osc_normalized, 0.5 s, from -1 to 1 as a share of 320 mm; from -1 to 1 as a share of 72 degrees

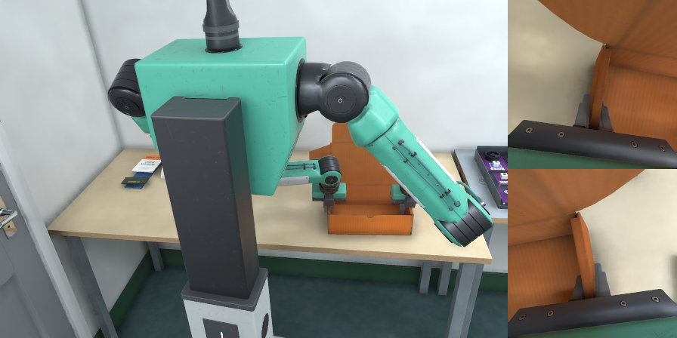R 479 -424 21, 28 4 -96, 15 -99 1, 9. L 437 -167 32, 32 5 -95, 15 -99 0, 9. Base. Camera -790 -344 925, 82 29 -50, 29 -95 -9

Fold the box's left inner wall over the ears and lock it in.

[0.000, 0.000, 0.000, 0.000, 0.000, 0.000, 1.00, -0.001, 0.000, -0.045, 0.000, 0.000, 0.004, 0.86, 0.000, 0.000, 0.000]
